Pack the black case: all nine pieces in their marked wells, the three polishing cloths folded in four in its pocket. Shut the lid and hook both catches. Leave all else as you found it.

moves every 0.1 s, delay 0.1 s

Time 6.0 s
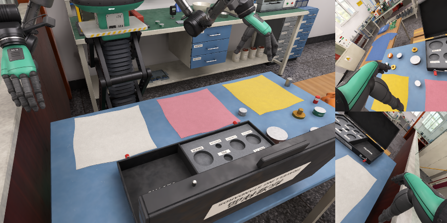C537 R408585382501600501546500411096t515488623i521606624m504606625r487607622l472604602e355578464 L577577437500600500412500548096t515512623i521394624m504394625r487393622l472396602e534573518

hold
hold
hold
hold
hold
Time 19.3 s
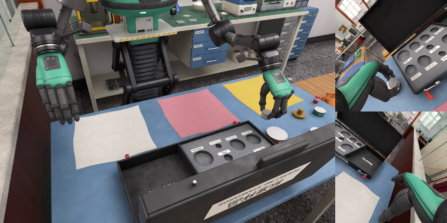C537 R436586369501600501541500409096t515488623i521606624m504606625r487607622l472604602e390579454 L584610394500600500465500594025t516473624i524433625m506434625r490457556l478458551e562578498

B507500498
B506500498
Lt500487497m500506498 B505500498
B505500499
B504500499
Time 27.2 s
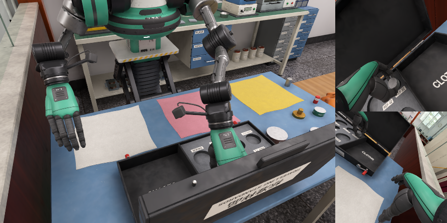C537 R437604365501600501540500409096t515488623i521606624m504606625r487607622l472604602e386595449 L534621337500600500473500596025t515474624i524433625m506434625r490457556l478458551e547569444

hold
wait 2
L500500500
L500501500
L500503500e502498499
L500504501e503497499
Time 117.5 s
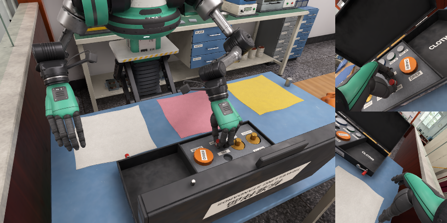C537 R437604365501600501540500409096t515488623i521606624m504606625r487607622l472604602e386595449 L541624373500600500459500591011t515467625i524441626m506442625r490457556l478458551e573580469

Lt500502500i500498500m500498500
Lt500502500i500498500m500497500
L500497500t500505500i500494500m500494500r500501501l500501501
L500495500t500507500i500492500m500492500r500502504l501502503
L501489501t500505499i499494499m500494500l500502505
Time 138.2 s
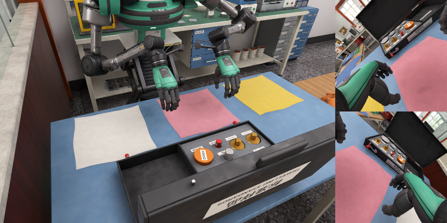C537 R504619421500600499543499410060t515510624i521584625m504586625r488585622l472588609e420606473 L557619443500600499466501594063t515491624i521413625m504413625r488414622l472412609e596574537

R501506501 Lt500499500i500501500m500501500l500501500
Lt500494500i500503500m500502500
Lt500504500i500501500m500501500
Li500501500
R500501500 L500502500
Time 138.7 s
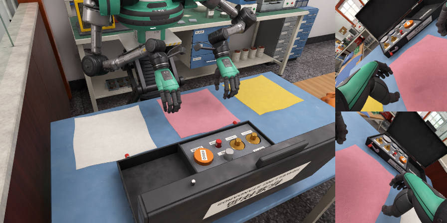C537 R504621421500600499543499410060t515509624i521584625m504584625r488585622l473587609e421606474 L557621443500600499466501594058t515489624i521416625m504415625r488415622l472413609e597574538

R499505499 L499506499
R498510499 L498510499
R497514499 L497513499
R497516499 L497516500
R498517499 L497518500
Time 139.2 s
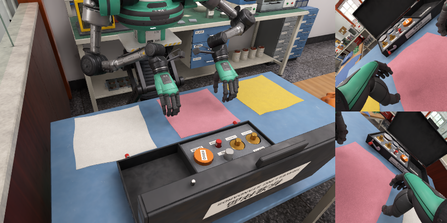C537 R504626421500600499543499410060t515509624i521584625m504584625r488585622l473587609e418606476 L556626443500600499466501594060t515490624i521416625m504415625r488415622l472413609e595576538

R498516499 L498516500
R499513500 L499513500
R499509500 L499509500
R500504500
L500501500
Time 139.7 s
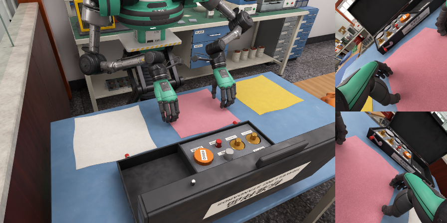C537 R503632421500600499543499410060t515509624i521584625m504584625r488585622l473587609e417606477 L555632443500600499466501594060t515490624i521416625m504415625r488415622l472413609e594578538

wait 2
R500500500 L500500500
R500502500 L500501500
R500503500 L500503500
R500504500 L500504500
L500504500
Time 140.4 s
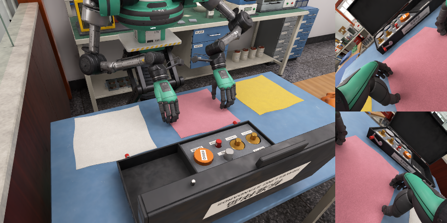C537 R503632421501600499543499410060t515509624i521584625m504584625r488585622l473587609e417606477 L555633443500600499466501594060t515490624i521416625m504415625r488415622l472413609e594579538

L500504500
hold
L500503500
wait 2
Rt500503500i500498500r500495500l500496501 Lt500498500i500501500r500504500l500504500
Rt501510500i500495500m500498500r500493500l500494501 Lt501491500i500504500m500502500r500506500l500506500
R499503500t501517499i500491500m500496500 Lt501484499i500508499m500504499
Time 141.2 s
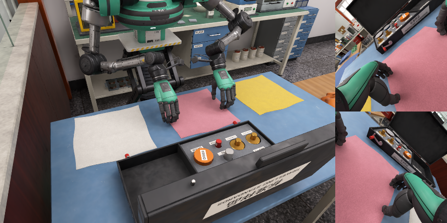C537 R503632421500600499543499410060t515509624i521584625m504584625r488584622l472586609e417606477 L555633443500600499466501594060t515490624i521416625m504415625r488416622l472414609e593579538

Rt501519498i500491499m500494499l500496500 Lt501481498i500509499m500505499r500504500l500503500
Rt501521496i500489499m500492499r500496500l500496500 Lt502479497i500511499m500508499r500504500l500504500
Rt501511498m500493499r500494500l500493500 Lt501488498m500507499r500506500l500506500
R500503500t500503500i500496500m500494500r500493500l500493500 Lt500496500m500506500r500507500l500507500
Rt500497502m500496501r500493500l500493500 L500502501t499502501m500505500r500507500l500507500
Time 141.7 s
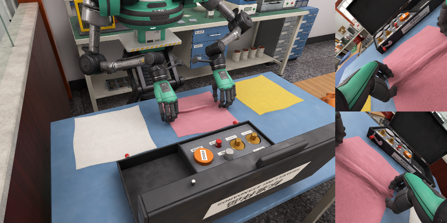C537 R503633420501600499543499410025t516532621i521570624m504575624r488574622l472576610e417606478 L555634442500600499466501594026t516467622i521430624m504424624r488425622l472423609e593579538

Rt499495502r500494500l500495500 L500503501t499504502m500503501r500506500l500506500
R500504501t499495502i500500501m500498501r500495500l500496500 Lt499505502i500500501r500504500
Rt499495501l500497500 Lt499506502m500501501r500503500l500503500
Rm500498500r500498500 Lm500502501r500503500
R499504501t500495501m500499500 Lr500501500
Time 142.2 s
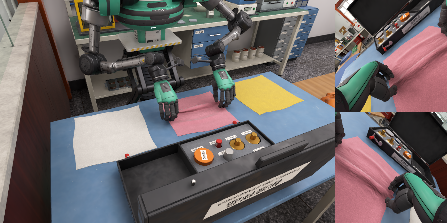C537 R503633420501600498543498410026t515530623i521569625m504571625r488566622l472568610e417606478 L555634442500600498466502594025t516469623i521431625m504428625r488433622l472431609e593579538

Rt500493501i500502500m500501500r500503500l500503500 Lt500508501i500498500m500499500r500497500l500497500
Rt500491501i500505500m500503500r500507500l500507500 Lt500510501i500496500m500498500r500493500l500493500
Rt500491501i500505500r500508500l500508500 L500503501t500511501i500495500m500497500r500492500l501492500
Rt500491502i500505501m500503501r500506500 Lt499511501m500497500
Rt500491502 L500503501t499510501
Rt500497501i500501500m500501500r500497500l500497500 Lt500502501i500501500m500500501r500505500l500505500
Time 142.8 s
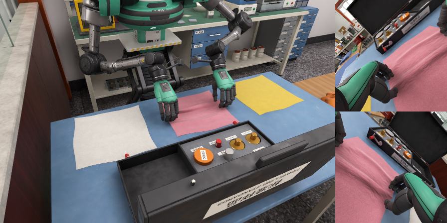C537 R503632421501600499543498410035t515524623i521574625m504574625r488574622l472576610e417606477 L555633442500600498466502594036t515476623i521426625m504426625r488425622l473423610e593579538

Rt500504500i500497500m500498500r500494500l500494500 Lt500495500i500504500m500502500r500506500l500506500
R499504500t501509499i500494499m500497499 Lt501487498i500507499m500504499
Rt501511498i500493499m500496499 Lt502482496i500509498m500505498
Rt502517496i500491498m500495499r500498500l500498500 Lt502479494i500510497m500506498r500502500l500502500
R500503500t501516495i500491498m500495499r500498500l500498500 Lt501487496i500508498m500505499r500502500l500502500
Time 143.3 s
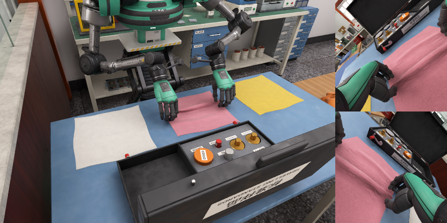C537 R503633421501600499543499410024t516531623i521568625m504571624r488569622l472571610e417606477 L555634443500600499466501594017t516464621i521434624m504430624r488431622l473429610e593579538

Rt501509498i500494499m500496500r500497500l500497500 L500502500t500496500i500503500r500503500l500503500
R499503501t500500501i500498500r500496500l500496500 Lt499505503i500499501m500502501r500504500l500504500
Rt499494503i500502501 L500502501t499508504i500498502
Rt499493503r500497500l501497500 L500503501t499508503m500501502r500503500l500503500
R500504500t499494502m500500501r500497500l501498500 L500504500t499506502i500497501r500503500l500503500
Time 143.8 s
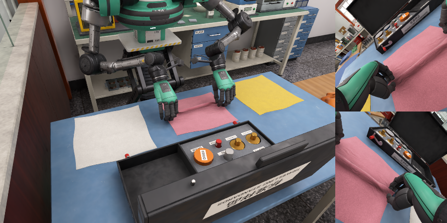C537 R503633421501600498543498410009t516540621i521562624m504566624r488564622l472566610e417606478 L555634443500600498466502594009t516460621i521438623m504434623r488436622l473434610e593579538

Rt499494502i500502501l500498500 Lt499505502i500497501
Rr500499500 L500504501
Rt499492502i500503501r500502500l500502500 Lt500506502i500498501m500499501r500498500l500498500
Ri500504501m500501501 L500504501t500508502i500499501m500500501r500497500l500497500
R499504501t500497501i500501500r500499500l500499499 Lt499510502m500501501
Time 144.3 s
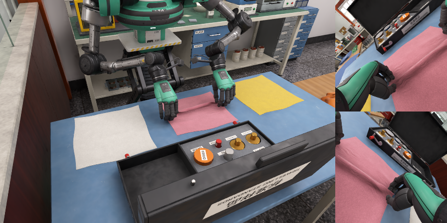C537 R503633420501600498543498410013t516537622i521563624m504566624r488563622l472565610e417606478 L555634442501600498466502594013t515463623i521436625m504435625r488437622l472435610e593579538

Rt500503500i500498500m500499500 L500503501t499510502i500499501
Rt501506499i500496500 Lt499510502
Rt501513496i500493498m500497499 Lt500504501r500503500l500503500
Rt502519492i500489496m500494498 Lt501494499i500504499m500502499r500506500l500506500
R499503500t501514494i500492497m500495499r500499500l500499500 Lt502486496i500508497m500504498
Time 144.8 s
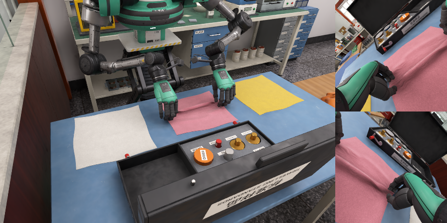C537 R503633421501600498543498410003t516544621i521559624m504564624r488561622l472563609e417606478 L555633443500600498466502594018t515469624i521436626m504436625r488437622l472435610e593579538

Rt501509497i500494499m500497500 Lt502482494i500510497m500505498
R500503500t502516493i499490497m500496499l500498500 Lt502479491i499511496m500506498
R500504500i499489496m500495498r500498500 Lt502480490i499511496m500506498
Ri500489497m500495499l500498500 Lt502481491r500501500l500501500
Rt501513494i500490497r500498500 L501503500t502483492m500503499r500502500
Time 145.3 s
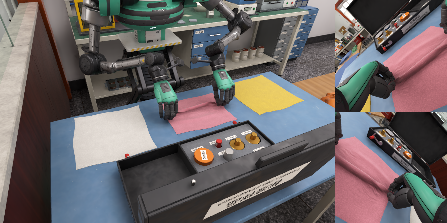C537 R503633421501600498543498410000t516545621i520559624m504561624r488560622l472561609e417606478 L555634443500600498466502594000t516457620i520442623m504442623r488441622l472439610e593579538

Rt501512495i500491497m500496499 Lt502485494i500510497m500503500l500502500
Rt501510496i500492498m500497499r500498500l501498500 Lt502487495i500509498m500502500r500502500
Rt502517492i500488496m500495498 Lt502481491i500513496m500504499l500502500
R499504500t502518491i500487496 Lm501505498r500502500l500502500
Rt502521489i499486495m500494498 L500504500t503478489i499515494m501506498l500502500
Rt502522488i499485494 Lt502477488r500502500
R500504501t502523488m501494498r500499500
Ri499484494m501494497l500499500 L501503500t503476488i499516494
Rm501493497 Lm500506498
R500504500t502523488r500499500 Ll500501500
